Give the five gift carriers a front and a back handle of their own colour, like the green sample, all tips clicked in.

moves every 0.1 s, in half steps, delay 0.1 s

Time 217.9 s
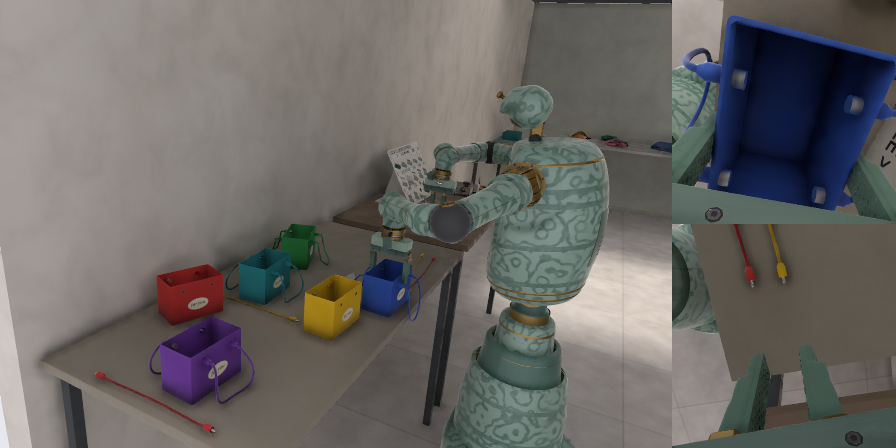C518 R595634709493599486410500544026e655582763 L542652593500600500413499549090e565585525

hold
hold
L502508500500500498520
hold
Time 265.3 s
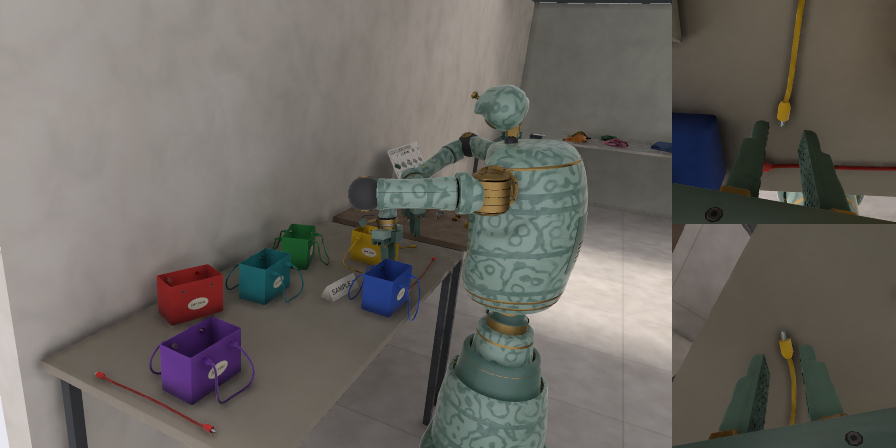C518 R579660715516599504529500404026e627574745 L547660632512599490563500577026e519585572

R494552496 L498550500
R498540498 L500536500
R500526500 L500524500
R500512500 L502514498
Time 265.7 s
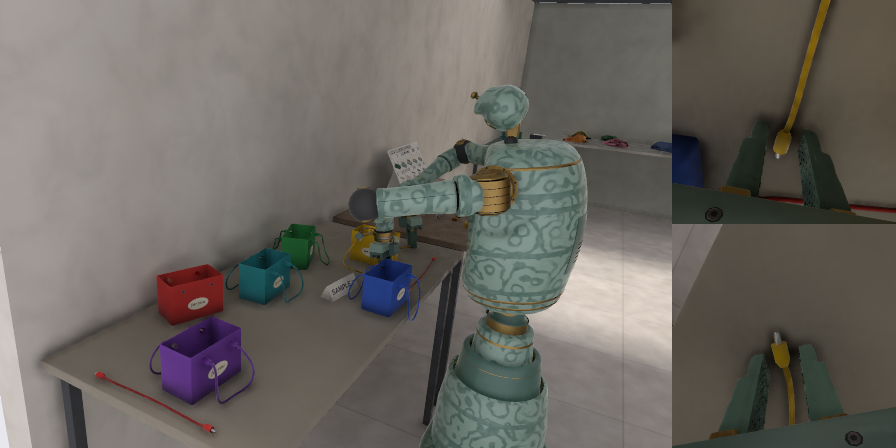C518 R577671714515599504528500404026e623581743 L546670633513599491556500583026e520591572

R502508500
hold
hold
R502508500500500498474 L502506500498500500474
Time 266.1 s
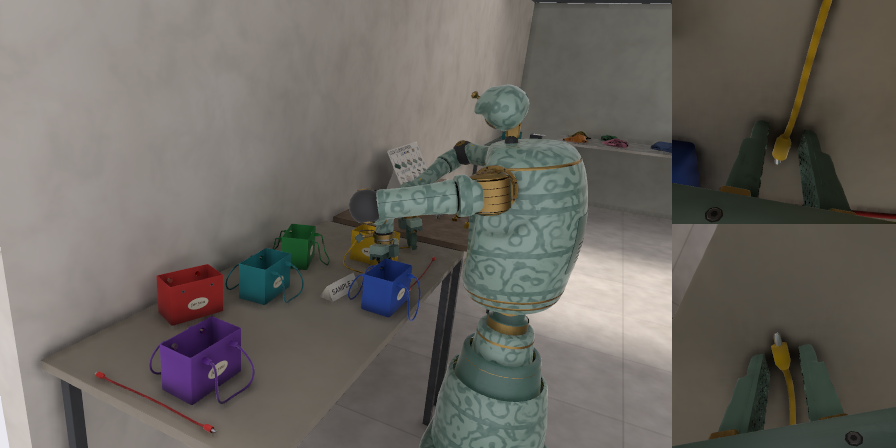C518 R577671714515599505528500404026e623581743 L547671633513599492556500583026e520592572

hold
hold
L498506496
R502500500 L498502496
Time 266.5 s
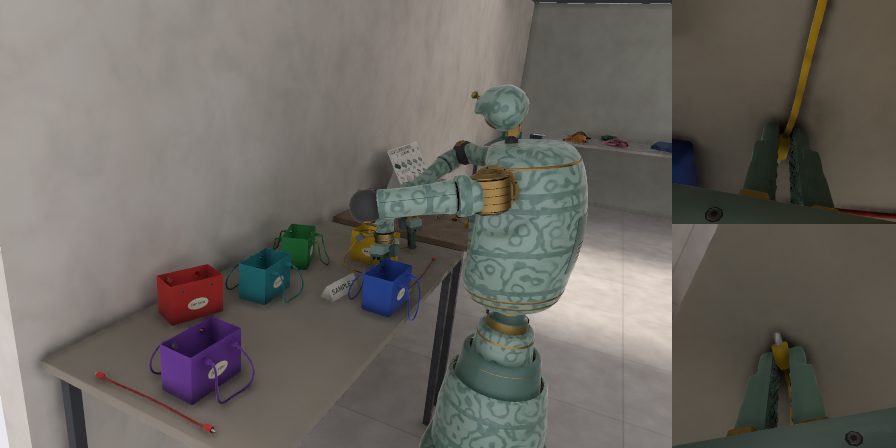C518 R577671715515599505528501404011e623581743 L547671633513599491556500583011e520592573

R502488500 L498494496
R500474498500502500500 L500482498
R500470498500506500500 L502470500
R496472496500520500500 L500470502500492500500
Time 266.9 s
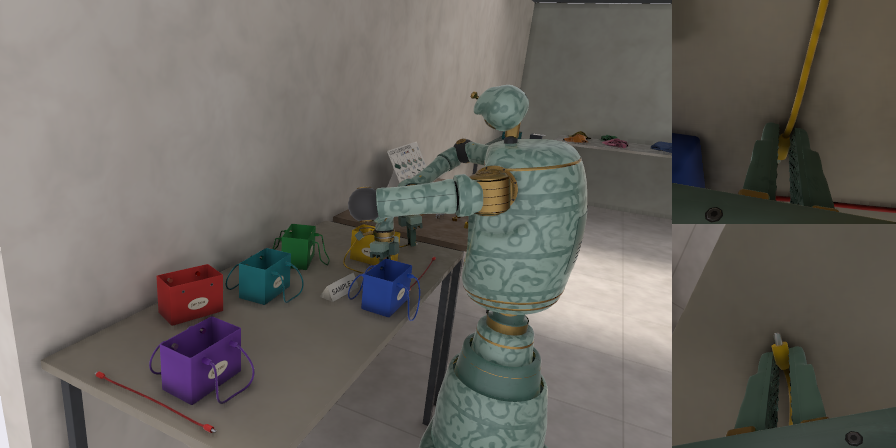C518 R577668714515599505527500404011e623580744 L547668633513599491556500583011e520591572

R488478493500540500500 L496476506500480500500
R477480485500560500500 L491482512500468500500
R471480479500578500500 L485482521500454500500
R467480476500588500500e488504495 L479480529500442500500
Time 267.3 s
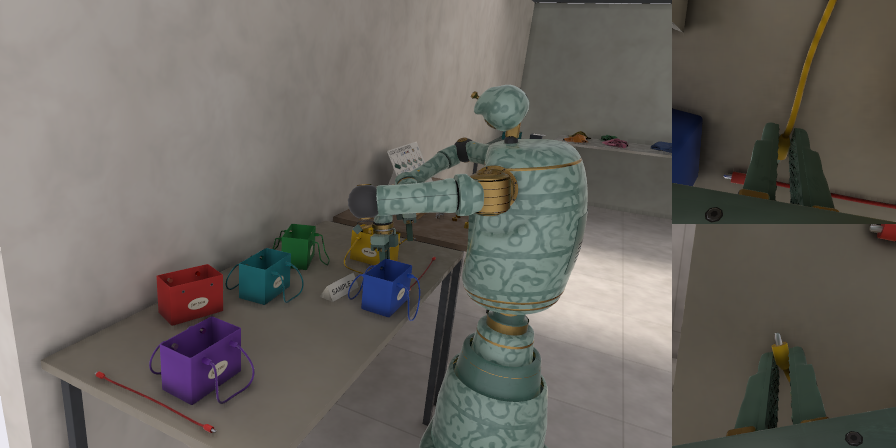C518 R573662712516599498490500401011e623579744 L545662635514599493539500592011e519589571

R463480476500588500500 L476478535500434500500
R461480474502590500500 L474478537502428502500
R463484474502590500500 L474480537502428502500
R463484474500592500500 L474482537500428500500
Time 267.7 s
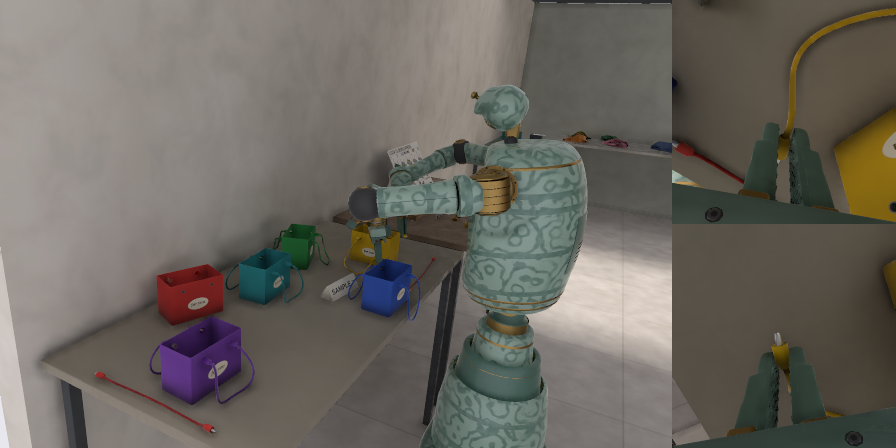C518 R565657706512599489429501430011e621580742 L539657643516599502488500599011e520590571

R463484474500592500500 L474482539500430500500
R461484474502592500500 L474482539500430502500
R461484474502590500500 L474482537500430502500
R465486476500586502500 L476486533500438502500
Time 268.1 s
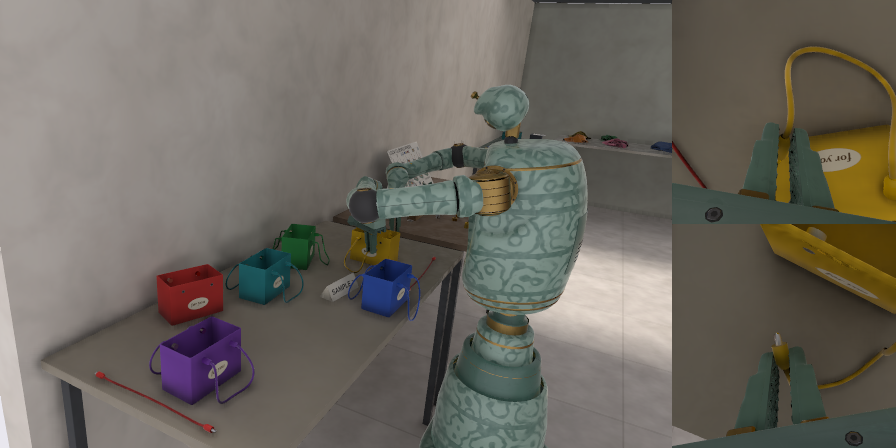C518 R556653701502599485400501493011e619584741 L533653651513599509438501578011e520592574

R469488477500578502500 L479488527500450502500
R475490483500560500500 L487492521500462500500
R483494489500538500500 L493496512502476500500
R492500494500522500500 L496498506502486500500
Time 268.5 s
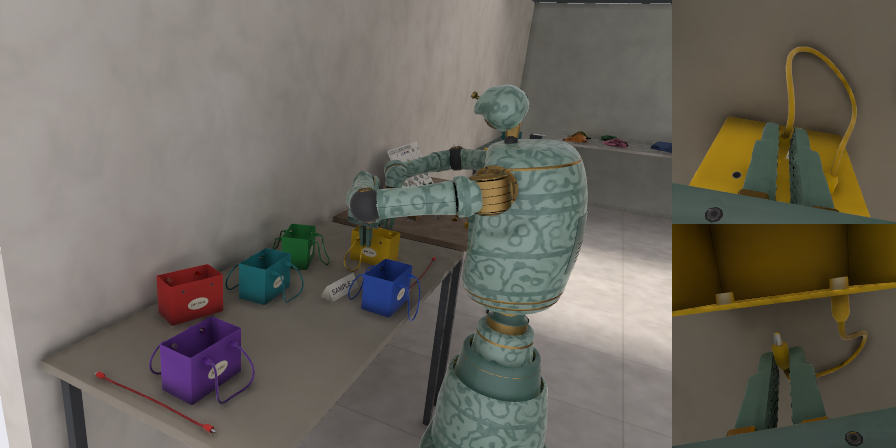C518 R550651697494599486409500541011e616586739 L529650657509599513416501554011e521593577

R498500496 L498500502
hold
hold
hold
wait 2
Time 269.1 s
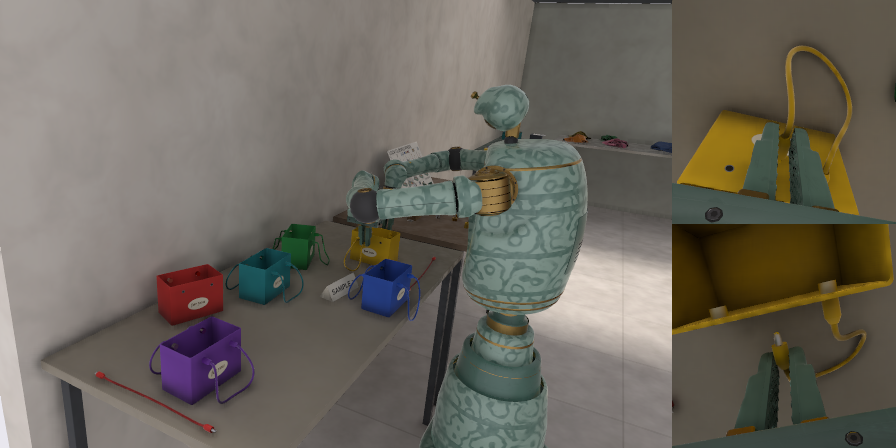C518 R549650696493599487413500550011e615587739 L529650658508599514413500548011e521593578

L502502498
hold
L502502500
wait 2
R517502489 L520502493
R533502476500498500500 L537502486498502502500
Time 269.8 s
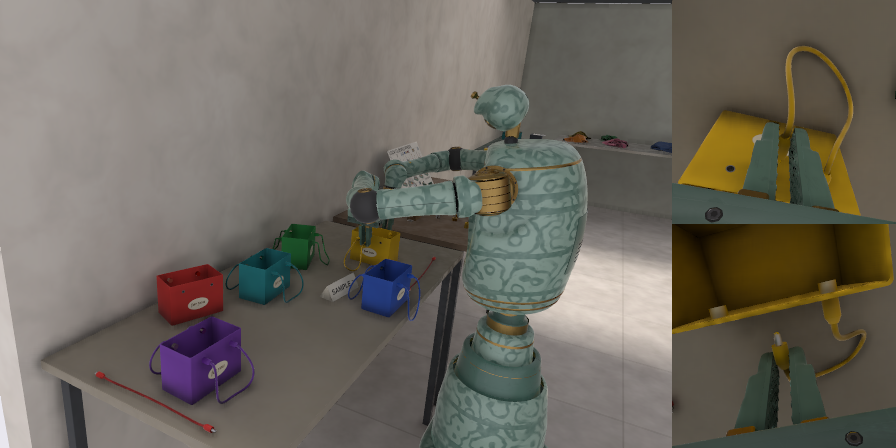C518 R549650696493599487413500550011e615587739 L529650658508599514413500549011e521593578

R535502472 L543502488
R529502473500498500500 L540500494500502500500
R515504479 L526502501
R501504488 L512502505
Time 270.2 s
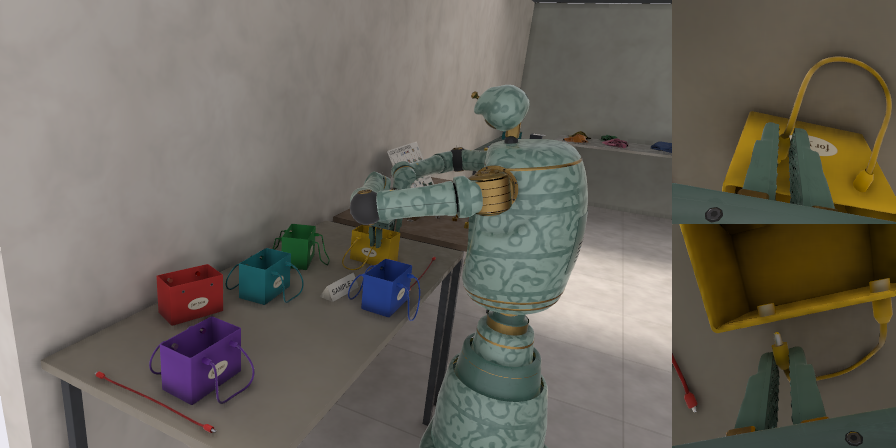C518 R556650690493599487412500548011e617588740 L538650655507599513413500550011e521594577

R498502492
hold
hold
hold
hold
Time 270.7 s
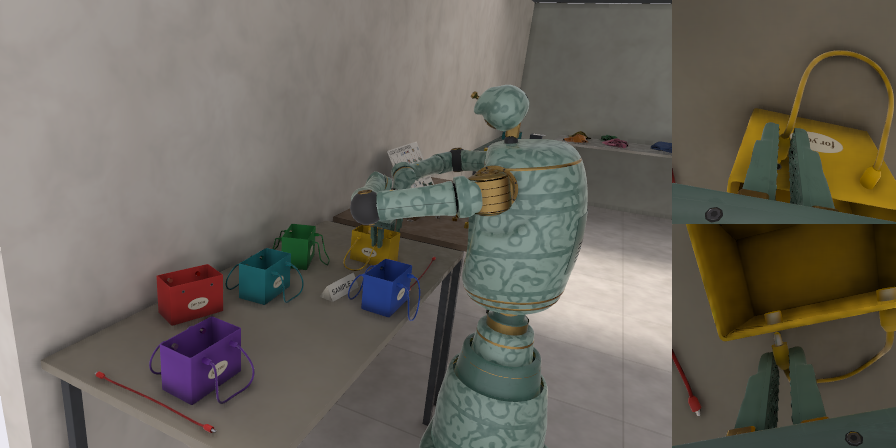C518 R555651689493599486412500548011e617588740 L539650656508599513413500550011e521594578

L502500502
R498500496500498502500 L504500504
R498500494 L504500506
R498500492 L504500508
R496500490498500500500 L506500510502500500500
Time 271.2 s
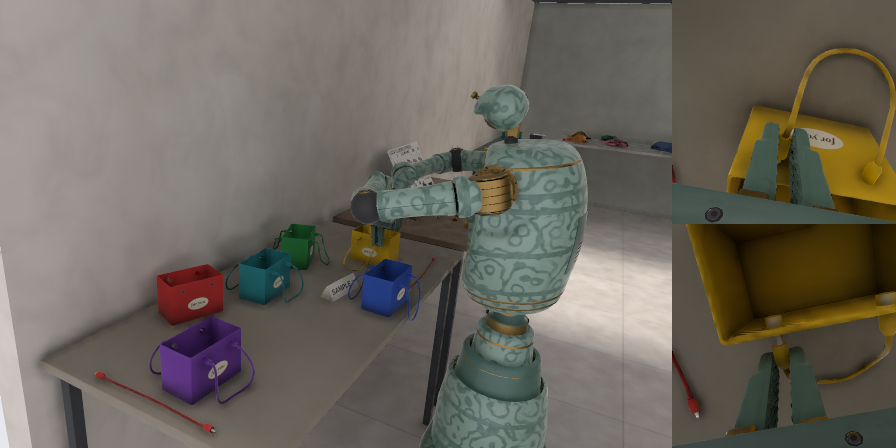C518 R555650688492599486412499548011e616588739 L539650657508599513413500550011e522594578

R493500486496500502500 L509500512504500498500
R491500480494500504500e494498496 L513500517506502496500
R489498477494500504500e492500494 L515500521508502496500
R491498478494498504500e494504496 L515498519
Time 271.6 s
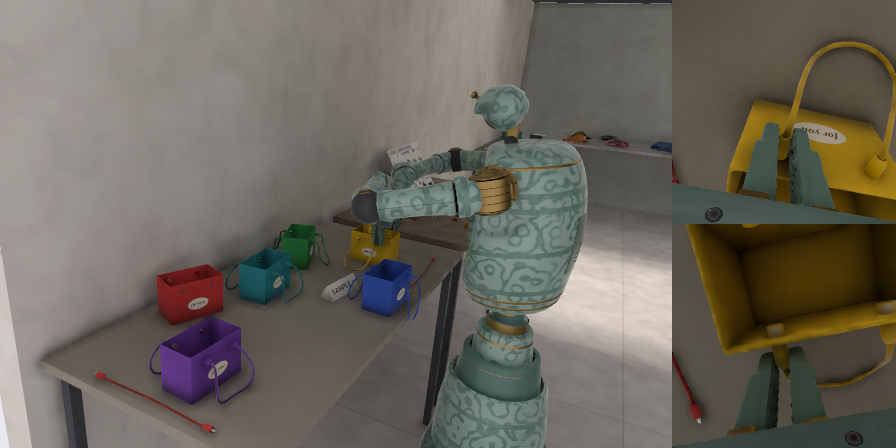C518 R554650686492599485412500548011e615588739 L540649659509599514413501550011e522595580

hold
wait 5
R496500490496498502500 L506500508504502500500
R498500494498498502500 L504502504502502500500
R500502500502498500500 L502502500500502502500
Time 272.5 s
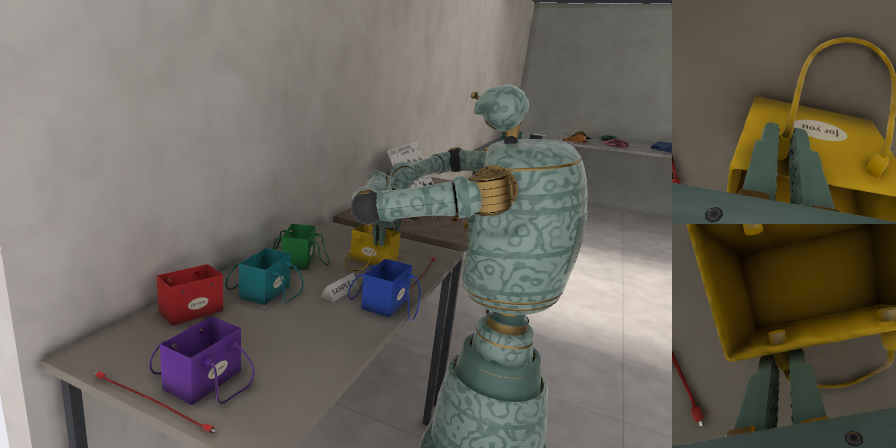C518 R554650686492598485412500548011e615588739 L541649659509599515413500550011e522595580

R504502504 L500502496498500502500
R504502504502500500500
hold
R502502504
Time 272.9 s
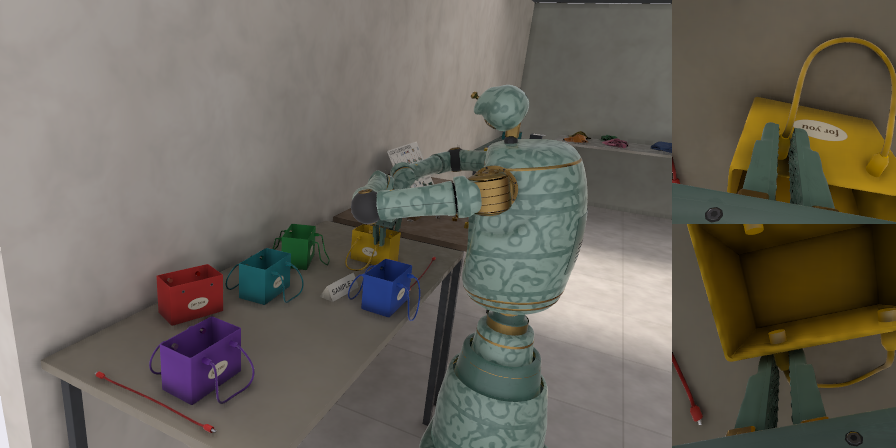C518 R554650686492599485412499548011e615588739 L541649660508599514413500550011e522595581

hold
R502502504502500498515 L498502496498500500515
hold
L500502496
hold
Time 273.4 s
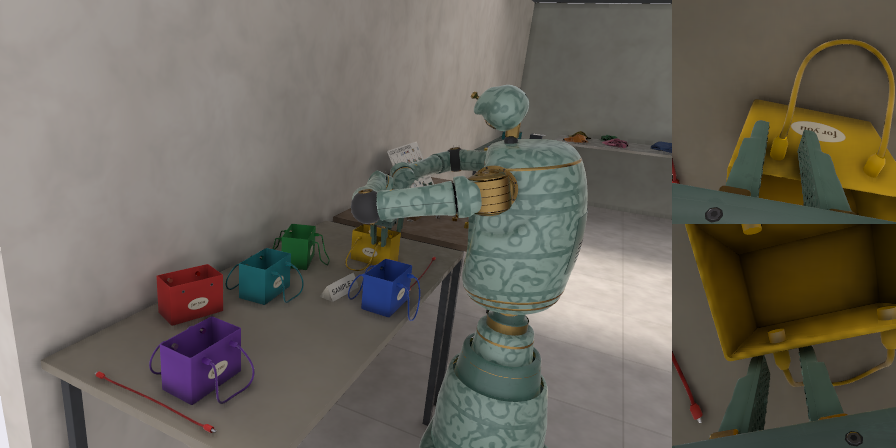C518 R554650686492599486412500548026e614587739 L540649659508599514413500550026e522595580

L500500500
R500496500 L500490500
R500490500 L502478500
R502484500 L502474500500506502500
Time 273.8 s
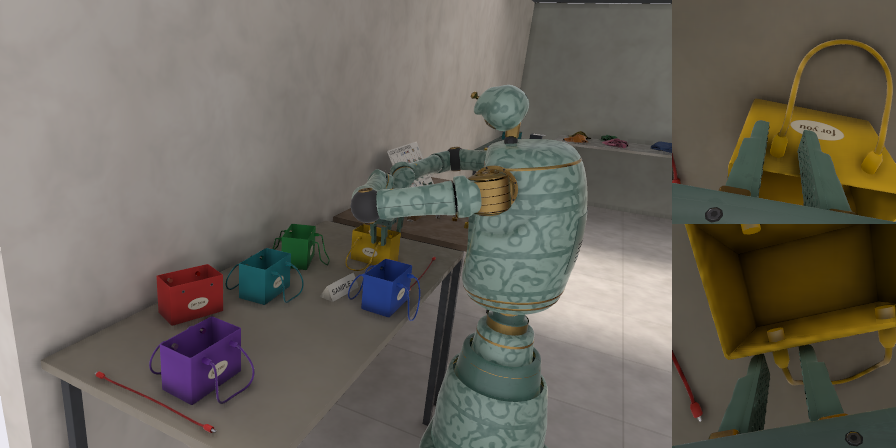C518 R554650687492599486412500548026e614587739 L540648659508599513413500550026e522594580

R504478500 L500476502498514502500
R504478500 L496476508496530502500
R508480502 L495474516496548502500
R518482507 L489472531496566504500
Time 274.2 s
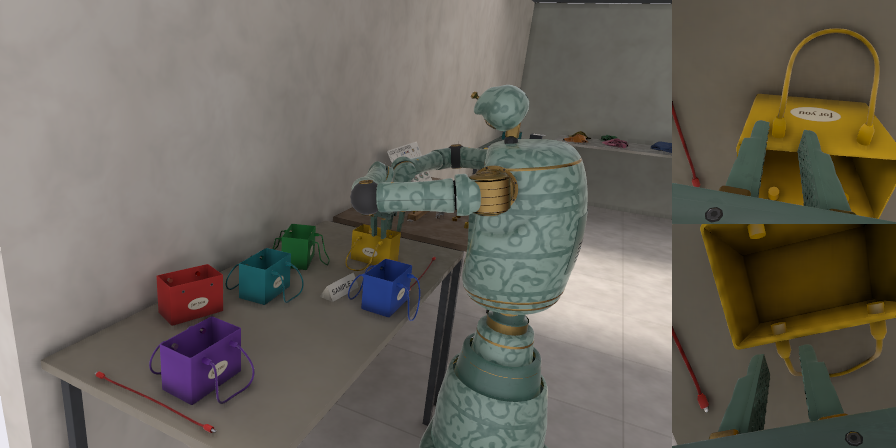C518 R554645687492599486412500548026e615585739 L540642660508599510423500564026e521589583

R529480511 L486474541496580506500
R541478516500500502500 L484478545496584506500
R547476518 L482480545496584508500
R549478518 L480482547498586510500
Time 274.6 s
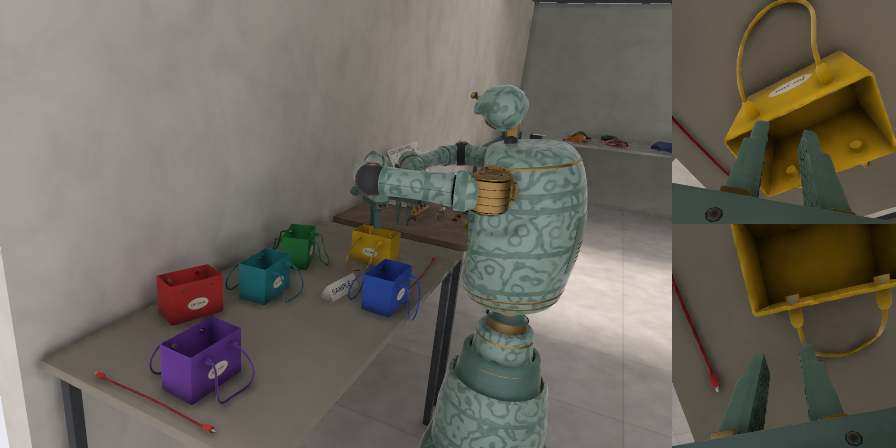C518 R560640689492599486412499548026e621582742 L537637668508600503466500594026e524579594

R547480516498500500500 L480484547500584508500
R539484512 L484488541502574508500
R529490511 L488492535502562508500
R518494507 L489494525502544506500
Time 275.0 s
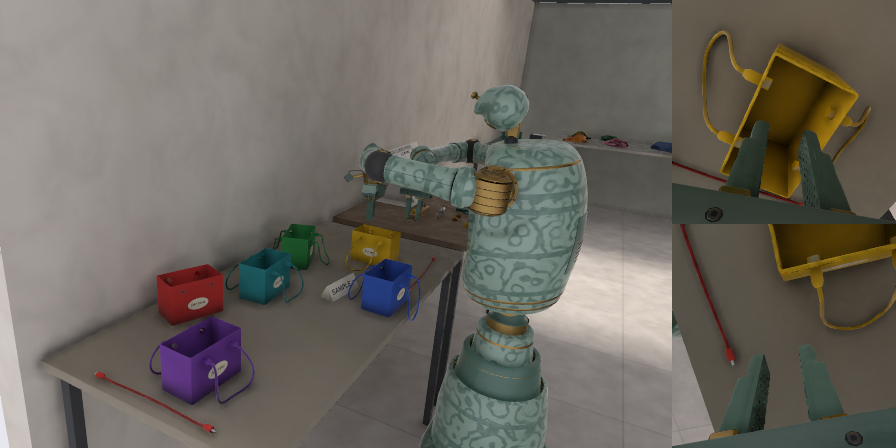C518 R571635693491598485412499548026e631580746 L533633679502600499532500595026e530572606

R512496503 L495496514502528502500
L498500506
hold
R502502500
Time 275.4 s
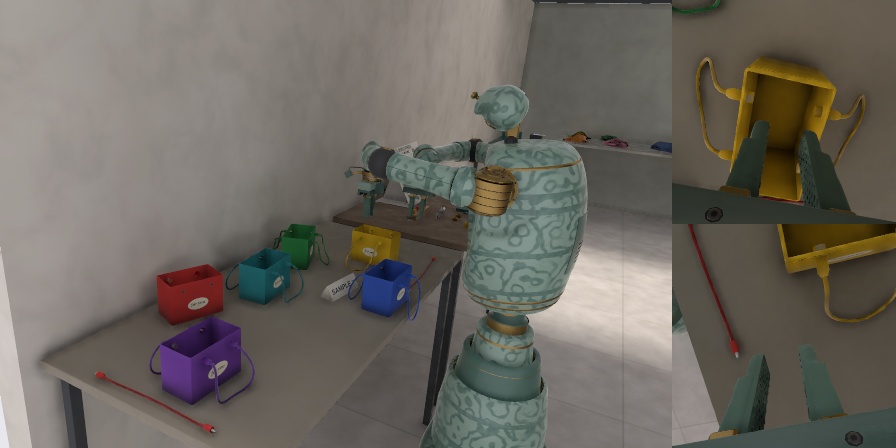C518 R573634694491599485412499548026e634579747 L532632682500600500549500587026e533570610

hold
L500500498500500500540
L500500498500500500540
L500502500500500500540
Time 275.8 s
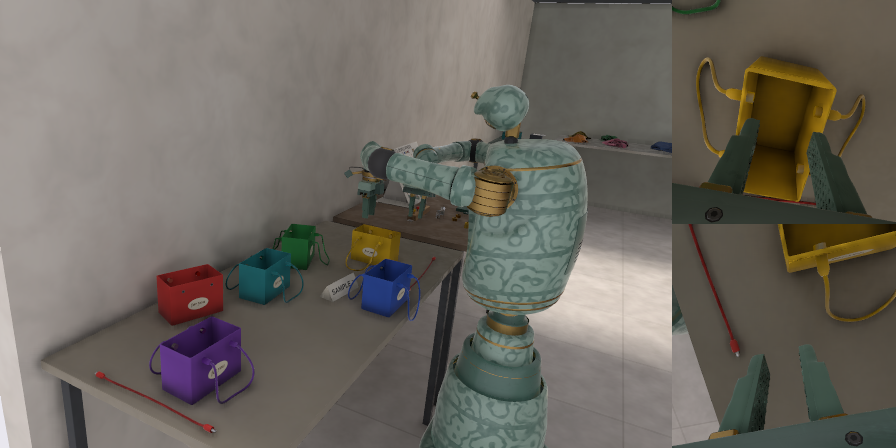C518 R573634694491599485412499548026e634579747 L531632682500600500549500587055e533570610

L500502500500500500540
L502502500500500500533
hold
hold
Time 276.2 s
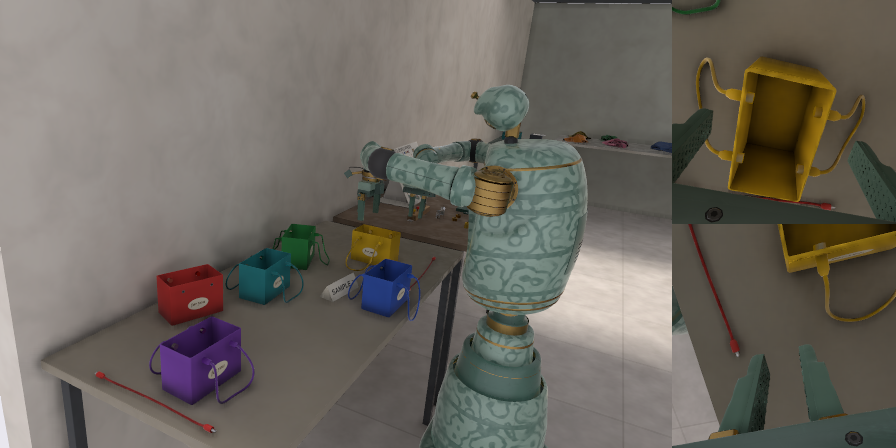C518 R573634694491599485412499548026e634579747 L531632682500600500549500587110e533571610

hold
L502502498
L508504496
L516510491
L529522483
L539532478
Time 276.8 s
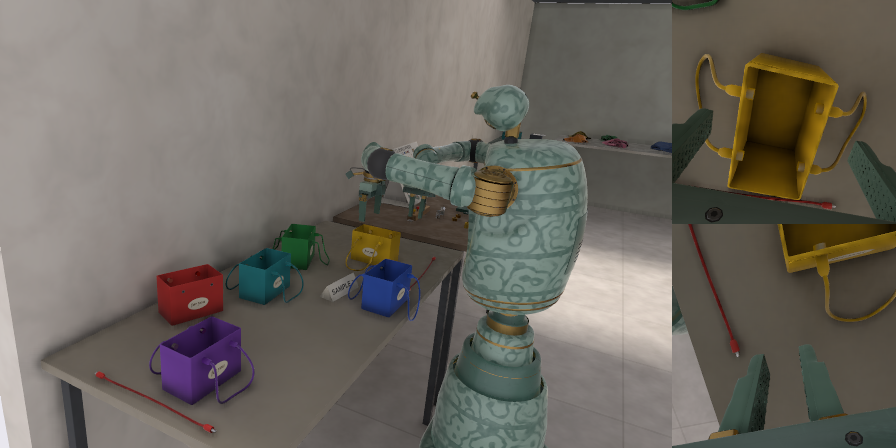C518 R573634694491599485412499548026e634579747 L533633681500600500549500587110e532571609

L535544482500498500500
L523552487
R500502500 L512558493
L504558498
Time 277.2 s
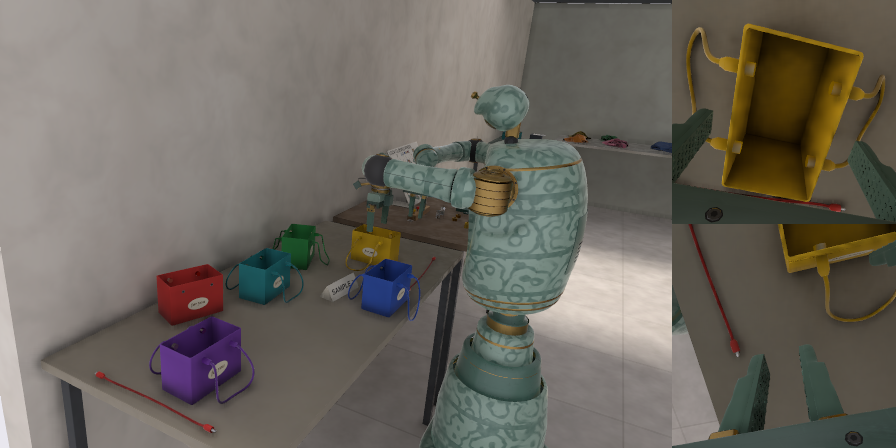C518 R573634694491599485412499548026e634579747 L540642677500600500548500588110e530576607

L502546498
L500528498
L500512500
hold
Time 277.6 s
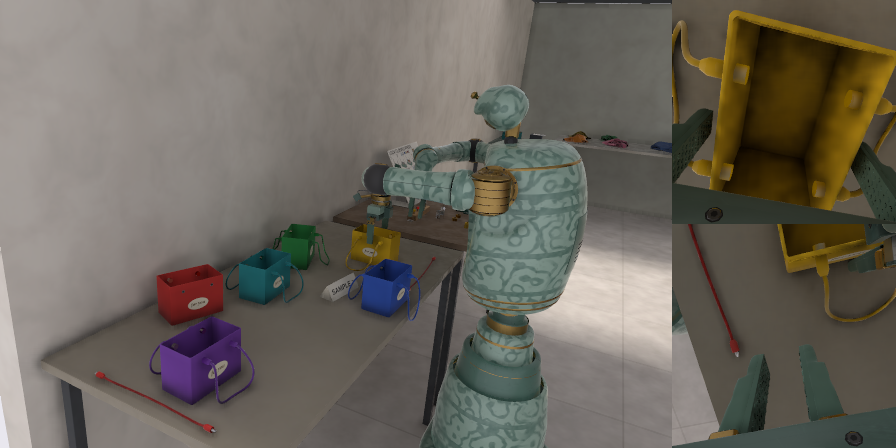C518 R573634694491599485412499548026e634579747 L540652677500600500548500588110e531582607

hold
L500502500500500500497
hold
L502502498500500500497
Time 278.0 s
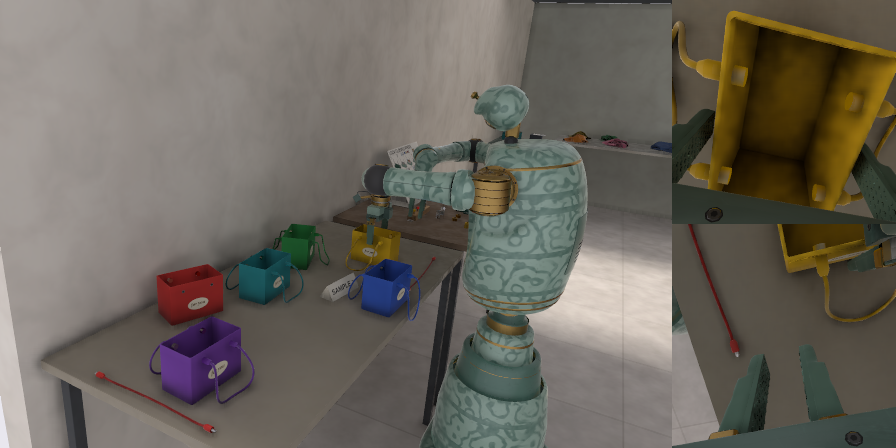C518 R573634694491599485412499548026e634579747 L540652677500600500548500588107e531582607

hold
L500500500500500502497
hold
L500502500500500500497
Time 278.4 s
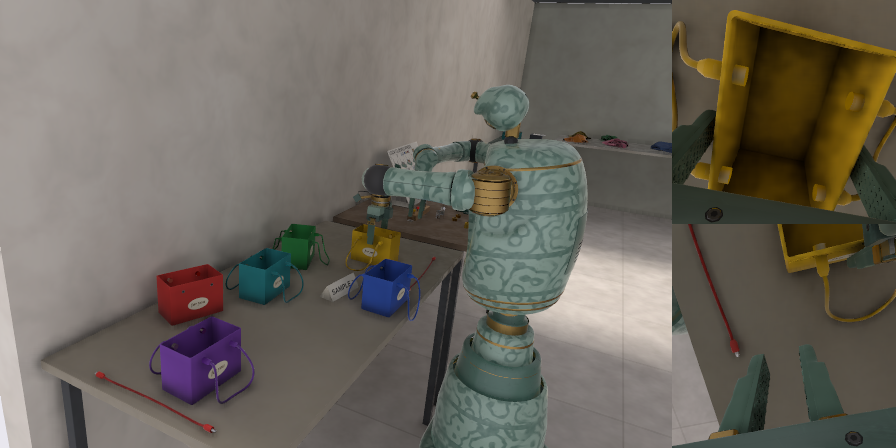C518 R573634694491599485412499548026e634579747 L540652677499600500548500588101e531582607

hold
L502502498500500500497
hold
L500500500500500500497
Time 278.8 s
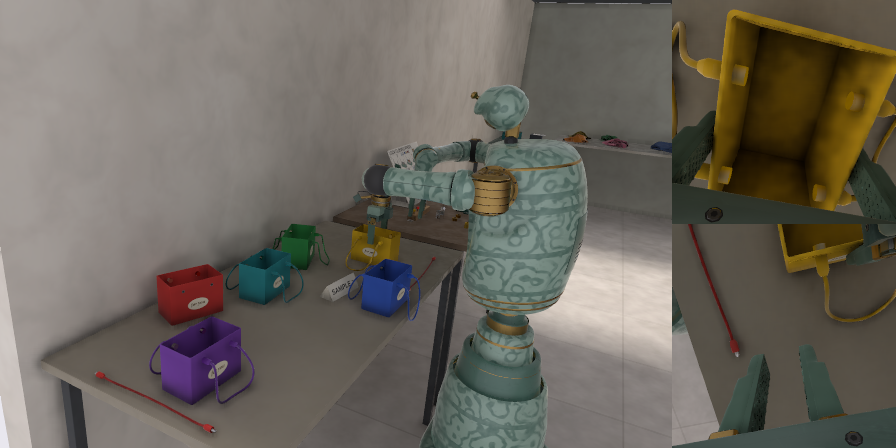C518 R573634694491599485412499548026e634579747 L540652677500600500548500588095e531582607

hold
L502502500500500500497
hold
L502502500500500500497
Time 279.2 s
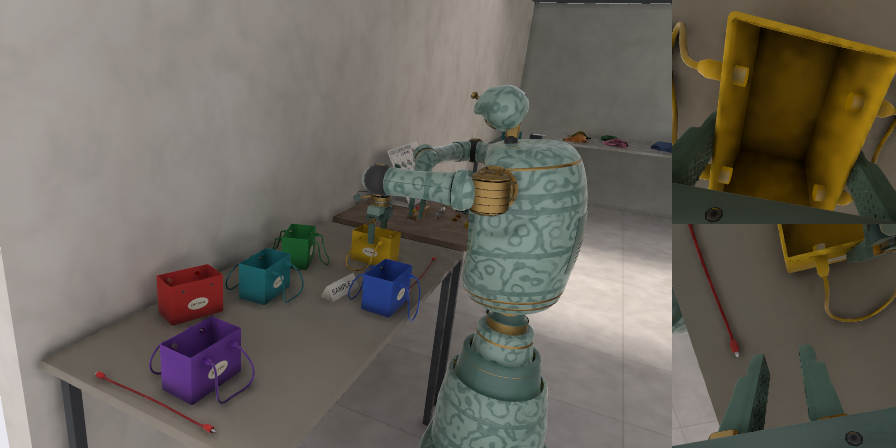C518 R573634694491599485412499548026e634579747 L540652677500600500548500588090e531582607

hold
L500500498
L500488498
L500474496
L495466482500492500500
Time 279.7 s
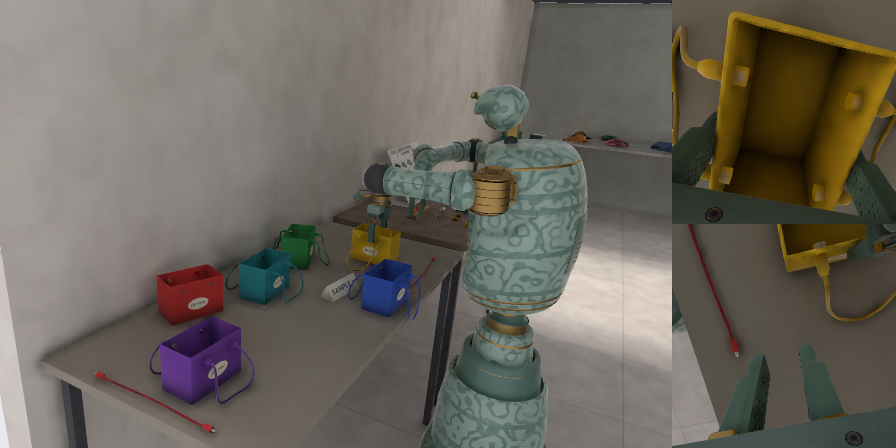C518 R573634694491599485412499548026e634579747 L540650677500600500548500588089e531581607

L488460463500484500500
L481450433500476500500
L473444407500468500500
L469440393500464500500
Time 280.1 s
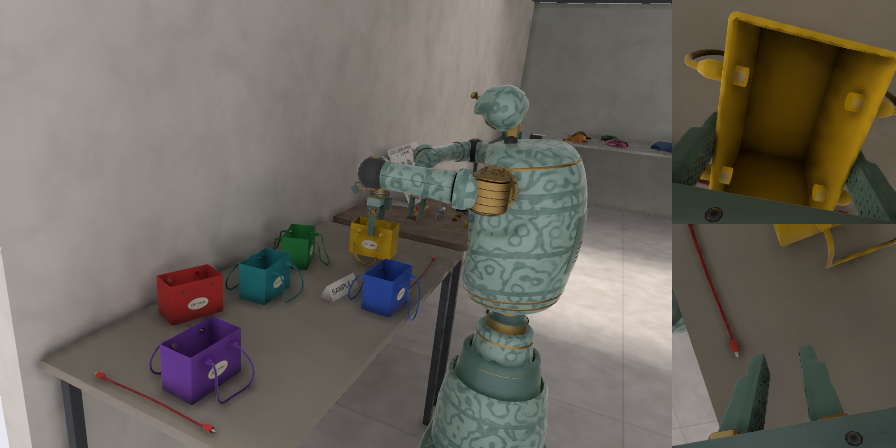C518 R573634694491599485412499548026e634579747 L537640666499600500535500594089e526575598

L467438389500462498500
L467438389500462498500
L469440389498462500500
L467440387498462500500
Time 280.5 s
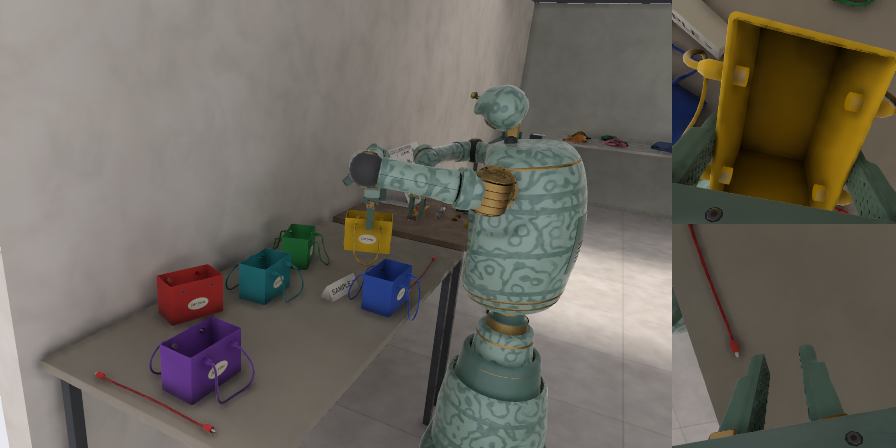C518 R573634694491599485412499548026e634579747 L529626642500600501507499600089e519568573

L466442385500462500500
L466450383500462498500
L464460380498462498500
L464474378498462500500
